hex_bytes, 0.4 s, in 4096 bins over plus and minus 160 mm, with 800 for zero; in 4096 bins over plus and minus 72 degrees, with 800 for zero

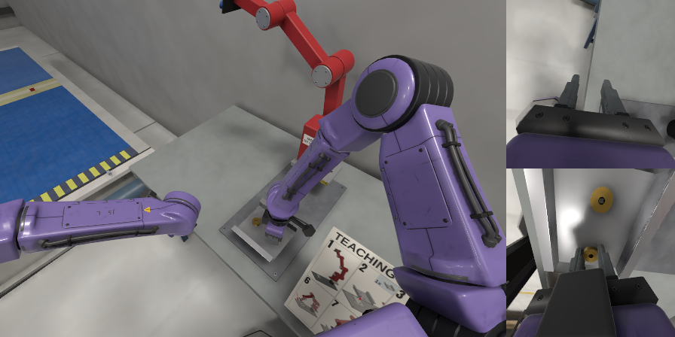R 73 676 318, 0 100 0, 37 0 93, 27. L -212 582 328, -28 86 43, 65 -16 74, 42. Base. Head -18 48. Camera 748, 0 74 67, 100 0 0

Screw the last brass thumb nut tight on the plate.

802804802806808D4AFFF8008008008008008008E2800800800800800
